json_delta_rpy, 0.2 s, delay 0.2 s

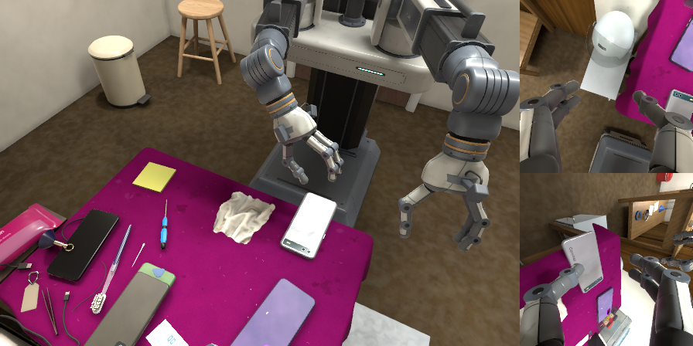R 612 123 102, 21 65 -73, 6 74 67, 64, tips 0 -41 146, 12 40 147, -12 40 146. L 676 354 130, 40 12 -91, 28 -96 0, 76, tips 0 47 145, 12 -46 147, -12 -46 147. Camera 1089 215 629, -60 -28 -75, -44 90 2

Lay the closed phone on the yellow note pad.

{"right": {"position": {"x": 8.3, "y": 5.1, "z": -5.5}, "rotation": {"roll": -7.2, "pitch": 2.2, "yaw": 2.0}}, "left": {"position": {"x": -0.1, "y": -0.1, "z": -0.6}, "rotation": {"roll": 0.0, "pitch": -0.4, "yaw": 0.0}, "grip": 0.60}}
